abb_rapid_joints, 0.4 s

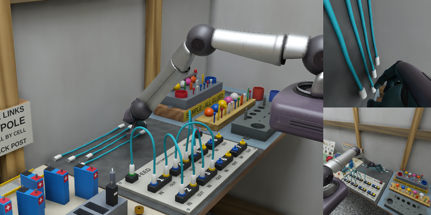R joints -11 89 -8 52 91 -39 -110, 740 -81 41, -1 -77 -64, 100 0 -1, 12, tips 15 27 125, 15 66 126, 6 43 74, -10 40 66, -21 39 60. Torso joints 887. Base. Camera -196 1218 714, 51 -79 -35, -83 -55 3
MoveAbsJ [-10.5,88.8,-7.8,52.5,90.6,-39.2,-110.0], vmax, fine, tool0;
g_MoveTo 12.4;
Set_thumb [15.3,27.4,124.8];
Set_index [15.0,66.3,125.9];
Set_middle [6.3,43.1,73.8];
Set_ring [-9.6,40.2,66.2];
Set_little [-21.0,39.4,59.6];
Set_torso [887.1];
Set_base [0.0,0.0,0.0];

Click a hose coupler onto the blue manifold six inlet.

MoveAbsJ [-10.4,89.0,-7.8,52.4,90.4,-39.1,-109.9], vmax, fine, tool0;
g_MoveTo 12.7;
Set_thumb [15.4,27.4,124.8];
Set_index [14.9,65.8,125.8];
Set_middle [6.1,43.2,74.0];
Set_ring [-9.7,40.3,65.8];
Set_little [-20.7,39.4,59.7];
Set_base [0.1,0.0,0.0];
